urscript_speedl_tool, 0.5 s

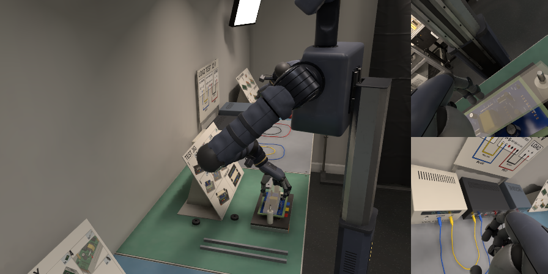R 270 510 1692, -1 100 0, -49 -1 87, 24, tips 16 20 106, 16 74 107, 6 43 74, -10 40 66, -21 39 59. L 240 736 1233, 0 100 0, -95 0 31, 62, tips 15 -8 125, 24 -85 126, 6 -85 126, -10 -41 64, -21 -39 58. Base. Camera 822, -2 36 93, 100 5 0

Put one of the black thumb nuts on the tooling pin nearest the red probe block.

speedl(in_tool([0.000, 0.000, 0.000, 0.00, 0.00, 0.00]), a=5) # right
rq_move(191) # right
set_thumb([0.000, 0.000, 0.000]) # right
set_index([0.000, 0.000, 0.000]) # right
set_middle([0.000, 0.000, 0.000]) # right
set_ring([0.000, 0.000, 0.000]) # right
set_little([0.000, 0.000, 0.000]) # right
speedl(in_tool([0.000, 0.001, -0.082, 0.00, 0.00, 0.00]), a=5) # left
rq_move(91) # left
set_thumb([0.000, 0.000, 0.000]) # left
set_index([0.000, 0.000, 0.000]) # left
set_middle([0.000, 0.000, 0.000]) # left
set_ring([0.000, 0.002, 0.002]) # left
set_little([-0.001, 0.000, 0.003]) # left
set_base([0.000, 0.000, 0.000])
